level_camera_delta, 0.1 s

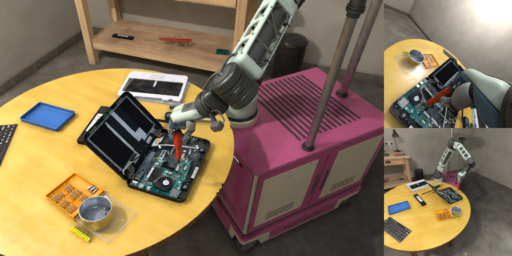R -26 567 615, -8 99 8, -97 -10 23, 3, tips 14 33 104, 16 62 108, 5 34 54, -8 32 49, -18 32 45. Camera 1523, 0 66 75, 100 0 0

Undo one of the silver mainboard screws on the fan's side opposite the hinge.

R499503500500500500497t501512495i500486498r500500500l500500500
